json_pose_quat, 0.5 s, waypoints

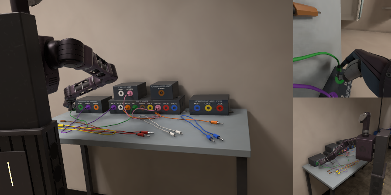R 565 72 44, 74 -23 -64, 29 96 0, 4, tips 13 26 104, 13 48 105, 6 38 53, -8 36 47, -18 35 43. Base. Camera -843 -547 363, 97 12 -19, 10 -99 -8
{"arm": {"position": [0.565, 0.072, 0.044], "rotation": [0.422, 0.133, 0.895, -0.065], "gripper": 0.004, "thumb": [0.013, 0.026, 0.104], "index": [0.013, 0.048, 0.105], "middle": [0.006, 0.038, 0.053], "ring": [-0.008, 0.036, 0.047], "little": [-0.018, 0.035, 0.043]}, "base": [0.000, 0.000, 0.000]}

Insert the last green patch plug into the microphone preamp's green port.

{"arm": {"position": [0.579, 0.069, 0.045], "rotation": [0.413, 0.116, 0.902, -0.054], "gripper": 0.000, "thumb": [0.013, 0.038, 0.100], "index": [0.015, 0.037, 0.101], "little": [-0.018, 0.034, 0.043]}}
